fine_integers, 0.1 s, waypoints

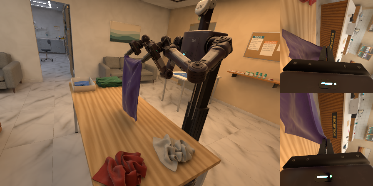R 563 -214 1303, 77 16 -62, 61 12 78, 3. L 510 40 1304, 77 16 -62, 60 13 79, 3. Base. Camera 829 886 1423, -33 -87 -36, -94 31 11
56315,-21400,130299,15302,18772,9120,264,50999,3996,130353,15233,18737,9131,270,0,0,0

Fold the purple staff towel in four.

56474,-21312,130286,15302,18771,9130,0,51035,4096,130376,15203,18738,9108,27,4,2,-5
